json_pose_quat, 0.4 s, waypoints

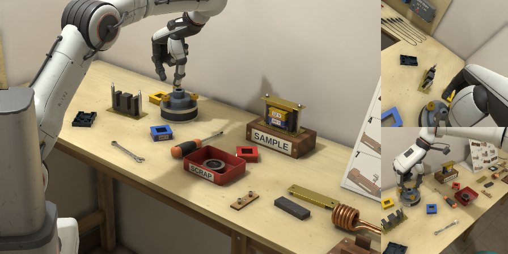R 640 -351 136, 2 -1 -100, 79 61 0, 21, tips 21 37 176, 21 97 178, 9 62 105, -14 57 94, -30 55 84. Base. Camera -1066 -263 799, 90 -8 -43, -8 -100 1
{"arm": {"position": [0.640, -0.351, 0.136], "rotation": [0.010, 0.441, 0.897, -0.003], "gripper": 0.021, "thumb": [0.021, 0.037, 0.176], "index": [0.021, 0.097, 0.178], "middle": [0.009, 0.062, 0.105], "ring": [-0.014, 0.057, 0.094], "little": [-0.030, 0.055, 0.084]}, "base": [0.000, 0.000, 0.000]}

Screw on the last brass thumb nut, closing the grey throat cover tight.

{"arm": {"position": [0.639, -0.338, 0.118], "rotation": [0.003, 0.316, 0.949, 0.002], "index": [0.021, 0.097, 0.177], "ring": [-0.014, 0.057, 0.093]}}
